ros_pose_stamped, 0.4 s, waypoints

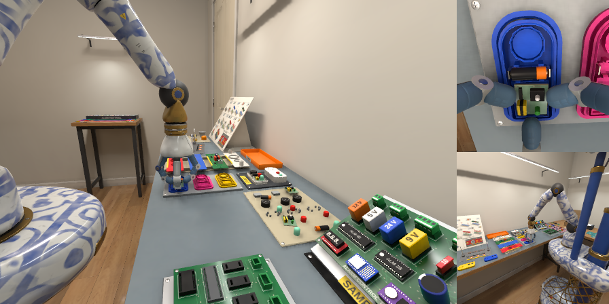R 374 219 18, 1 0 -100, 85 -53 0, 29, tips 0 -25 132, 20 10 132, -19 9 132. Base. Camera 378 -347 265, 23 94 -26, 97 -24 2
pose: {position: {x: 0.3745, y: 0.2189, z: 0.0176}, orientation: {x: 0.876, y: 0.482, z: 0.003, w: 0.000}}
gripper: {position: 0.0293}
thumb: {thumb_x: 0.0000, thumb_y: -0.0247, thumb_z: 0.1322}
index: {index_x: 0.0195, index_y: 0.0104, index_z: 0.1318}
middle: {middle_x: -0.0189, middle_y: 0.0094, middle_z: 0.1319}
base: {forward: 0.0000, left: 0.0000, turn_left: 0.000}

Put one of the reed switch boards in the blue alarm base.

pose: {position: {x: 0.3766, y: 0.2152, z: 0.0334}, orientation: {x: 0.876, y: 0.482, z: 0.003, w: 0.000}}
gripper: {position: 0.0334}
thumb: {thumb_x: 0.0000, thumb_y: -0.0251, thumb_z: 0.1328}
index: {index_x: 0.0212, index_y: 0.0116, index_z: 0.1318}
middle: {middle_x: -0.0207, middle_y: 0.0106, middle_z: 0.1319}
base: {forward: 0.0002, left: -0.0001, turn_left: 0.000}
